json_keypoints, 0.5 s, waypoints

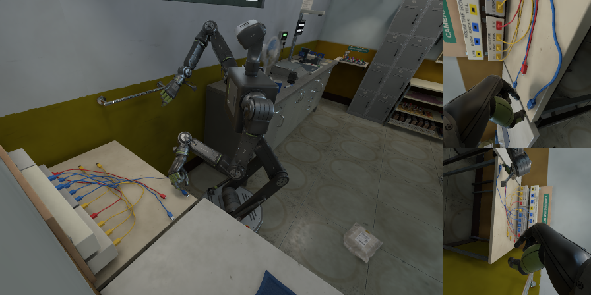R 446 -219 247, 67 -7 -73, 9 100 -1, 13, tips 15 27 125, 15 67 125, 6 44 74, -10 40 66, -22 39 59. L 357 254 46, -38 56 -73, -83 -56 0, 13, tips 15 -27 124, 15 -67 125, 6 -44 74, -10 -40 66, -21 -39 60. Base. Camera 364 913 763, -20 -78 -59, -98 19 9
{"right": {"points": [364.7, -210.8, 335.3, 444.1, -235.6, 247.3, 447.2, -202.6, 247.1], "thumb": [15.4, 27.1, 124.8], "index": [15.3, 66.9, 125.4], "middle": [6.4, 43.6, 74.0], "ring": [-10.2, 40.1, 65.8], "little": [-21.6, 39.4, 59.4]}, "left": {"points": [403.2, 186.6, 134.2, 343.9, 245.0, 46.2, 371.0, 263.5, 46.3], "thumb": [15.2, -27.3, 123.9], "index": [15.3, -66.8, 125.2], "middle": [5.8, -43.6, 74.4], "ring": [-9.6, -39.9, 65.9], "little": [-21.5, -39.2, 59.6]}, "base": [0.0, 0.0, 0.000]}

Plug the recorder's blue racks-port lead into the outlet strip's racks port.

{"right": {"points": [364.3, -210.6, 335.5, 443.7, -235.3, 247.5, 446.8, -202.6, 247.2], "thumb": [15.4, 27.5, 124.3], "index": [15.1, 66.6, 125.1], "middle": [6.3, 43.4, 73.8], "ring": [-10.3, 40.1, 65.6], "little": [-21.4, 39.4, 59.5]}, "left": {"points": [398.9, 195.6, 96.2, 341.0, 255.0, 8.0, 368.1, 272.9, 8.3], "thumb": [15.6, -26.9, 123.9], "index": [14.8, -66.9, 124.9], "middle": [6.2, -43.4, 74.3], "ring": [-9.7, -39.9, 65.7], "little": [-21.3, -39.3, 59.7]}}
